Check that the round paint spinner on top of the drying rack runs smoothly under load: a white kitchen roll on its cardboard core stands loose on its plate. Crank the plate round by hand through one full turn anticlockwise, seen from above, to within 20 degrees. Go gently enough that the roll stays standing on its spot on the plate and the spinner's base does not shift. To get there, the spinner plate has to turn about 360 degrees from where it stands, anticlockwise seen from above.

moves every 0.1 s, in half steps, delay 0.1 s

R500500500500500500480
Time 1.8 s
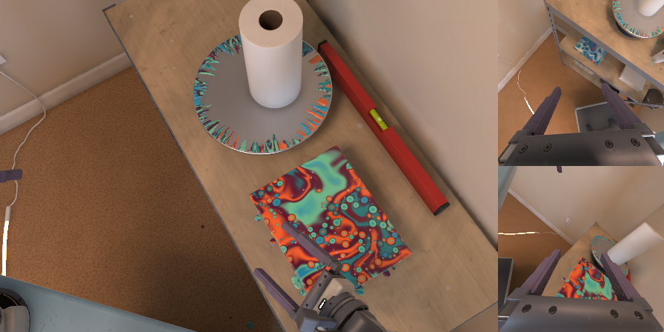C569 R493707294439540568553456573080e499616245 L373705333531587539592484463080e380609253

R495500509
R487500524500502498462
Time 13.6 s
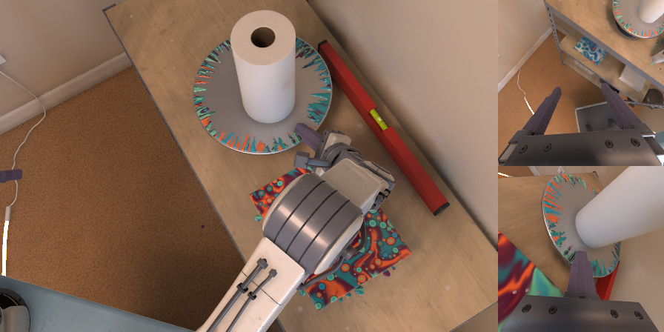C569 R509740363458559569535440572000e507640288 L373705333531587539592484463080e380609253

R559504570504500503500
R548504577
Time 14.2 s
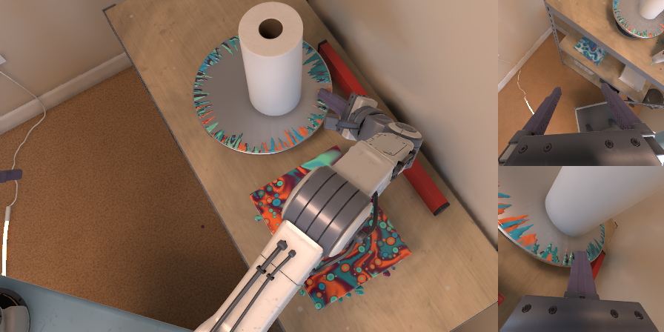C569 R521739385456555571536438570000e512657297 L373705333531587539592484463080e380609253

R499504585504504501500
R492504574
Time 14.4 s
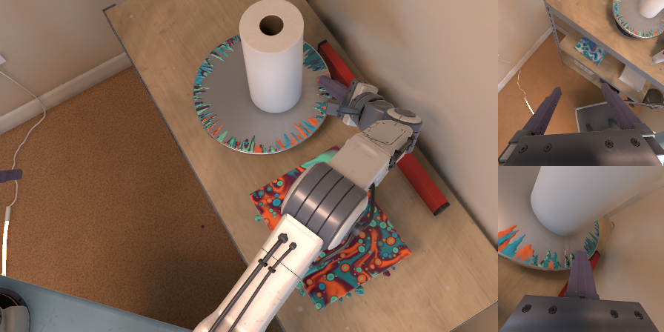C569 R521739390456554572537437569000e512660298 L373705333531587539592484463080e380609253

R488504561502504500500
R488504545
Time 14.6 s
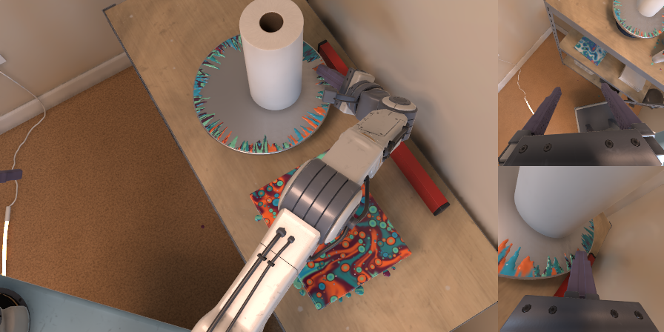C569 R520739397457553573538437568000e511664301 L373705333531587539592484463080e380609253

R492504531
R496504518500502500500
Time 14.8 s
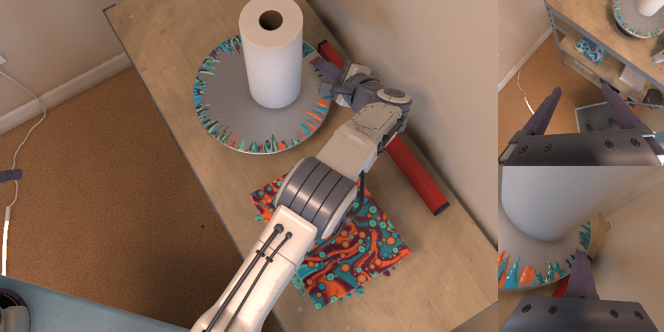C569 R519739400457552574538437567000e510666303 L373705333531587539592484463080e380609253

hold
hold
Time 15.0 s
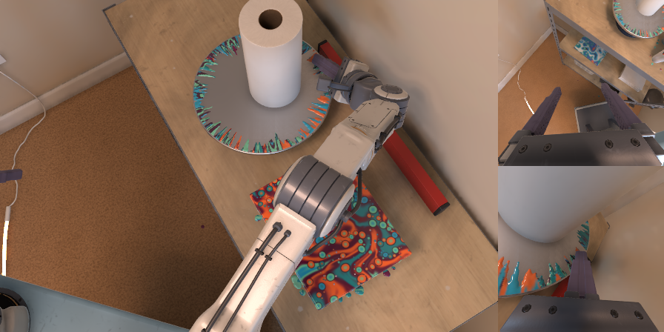C569 R518739402457552574539437567000e509668304 L373705333531587539592484463080e380609253

hold
R502496498
R503486496
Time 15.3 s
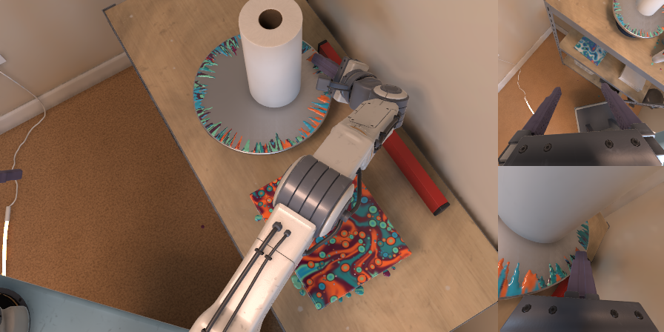C569 R518739402457552574539437567000e509668304 L373705333531587539592484463080e380609253

R506470489498502502500
R507456477495504505500
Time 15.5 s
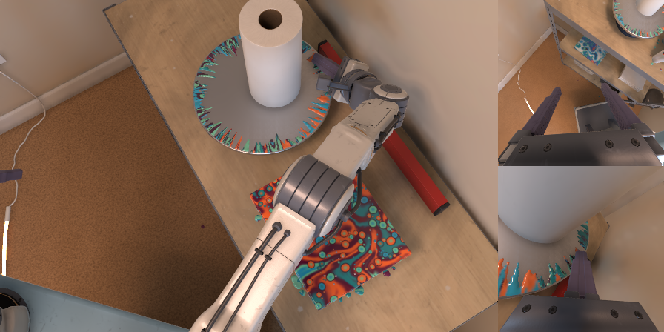C569 R518739402458552574539437567000e509667304 L373705333531587539592484463080e380609253

R511440459491508509500
R514430441489510511534
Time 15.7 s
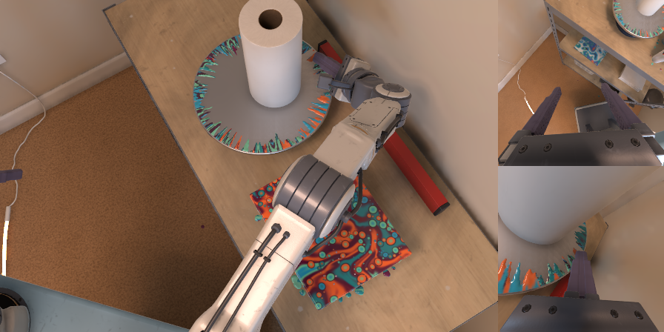C569 R519735400458552574540438567000e509664302 L373705333531587539592484463080e380609253

R518424428489510511500
R521426418489508511540
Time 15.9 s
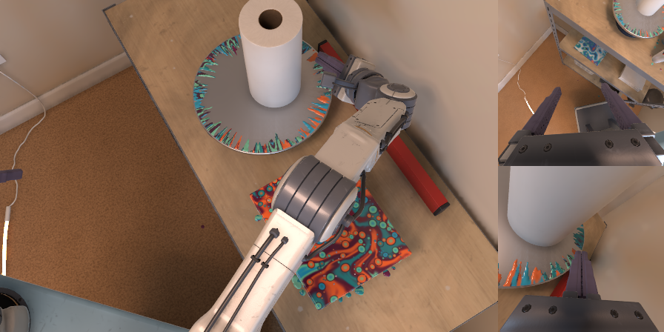C569 R520728395459554573545442568030e509653297 L373705333531587539592484463080e380609253

R522430412489508511528
R522436408491508511525
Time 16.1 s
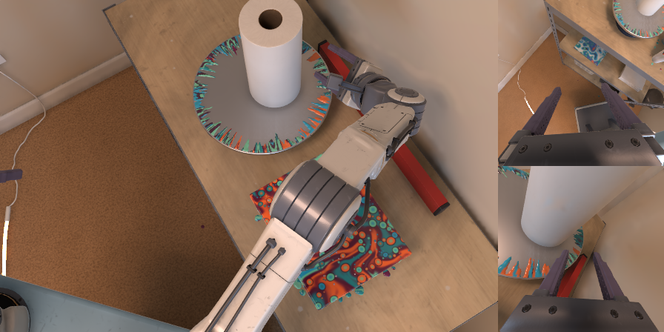C569 R522722387459555573549446568062e509646292 L373705333531587539592484463080e380609253

R522440406491508509500
R522444408491506509500
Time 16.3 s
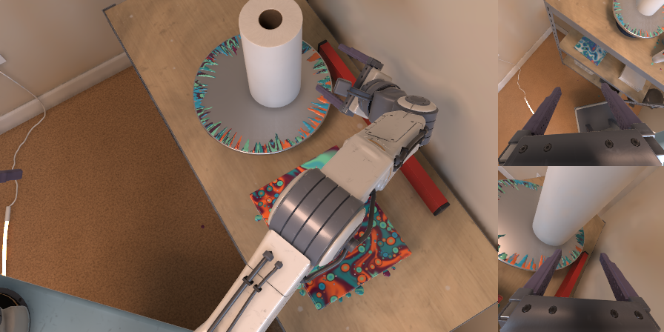C569 R524716380459556572552449568080e508640286 L373705333531587539592484463080e380609253

R519454420493506507500
R514466437493504505500
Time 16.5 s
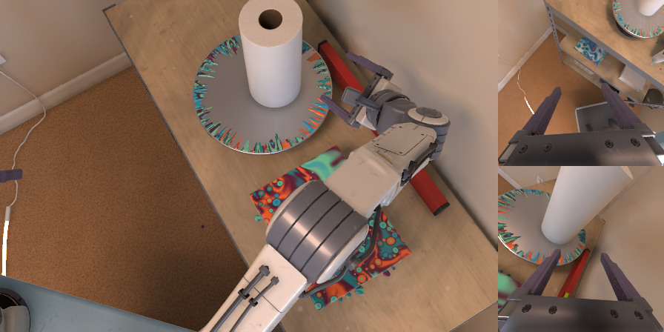C569 R526713374460556572554451569080e508638284 L373705333531587539592484463080e380609253

R509480461496502503500
hold
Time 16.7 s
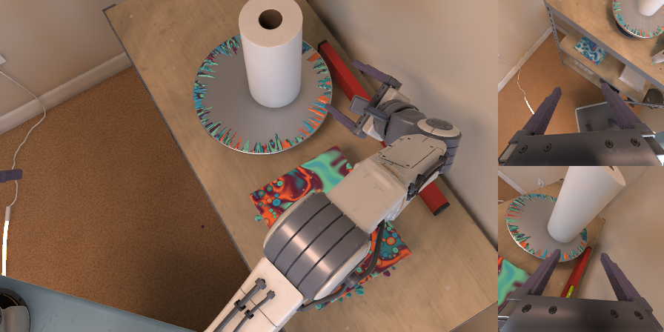C569 R527709368460557572556453568080e507634280 L373705333531587539592484463080e380609253

hold
hold
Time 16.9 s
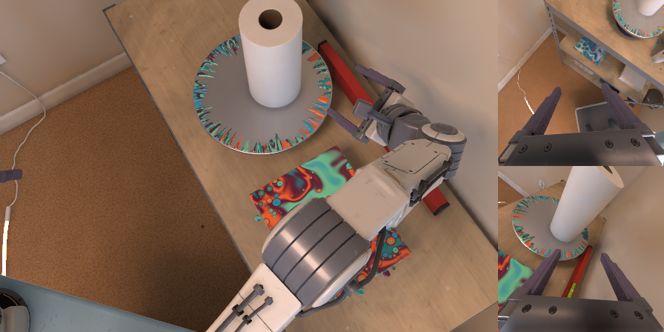C569 R528708365460557571557455569080e507633278 L373705333531587539592484463080e380609253

hold
hold
